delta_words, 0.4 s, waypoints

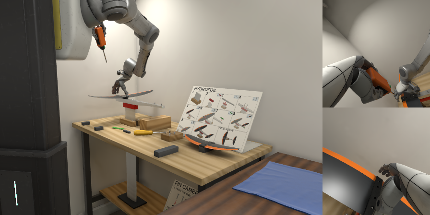R -276 210 1674, -1 100 3, -64 -3 76, 104, tips 7 -27 125, 25 130 123, 7 131 123, -11 131 120. L -365 -160 1532, 15 92 37, -54 39 -75, 36, tips 14 -24 134, 25 -76 135, 7 -77 136, -12 -66 131. Base. Camera 391, 0 17 99, 100 0 0

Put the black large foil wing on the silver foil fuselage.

R right 15 up 44 away 13 tipaway 0t500498499i500500500m500500500r500501500 L up 1 tipaway 0 close 15t501464487i498521494m499515494r500500500 B500500500
